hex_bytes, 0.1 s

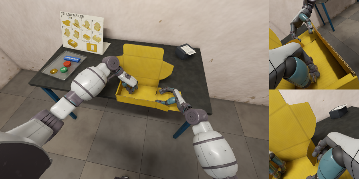R 170 684 436, -80 50 32, 36 -1 93, 60, tips 21 18 153, 29 98 154, 6 98 154. L -31 717 501, 0 100 1, -98 0 21, 0, tips 18 -55 151, 31 -60 153, 5 -63 153. Base. Head 11 54. Camera 1518, 0 81 58, 100 0 0

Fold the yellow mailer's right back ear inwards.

78179D70C83E7DE7F27E4800800800800800800800800800800800800800800800FFE800800800800800800800800800800800800800800
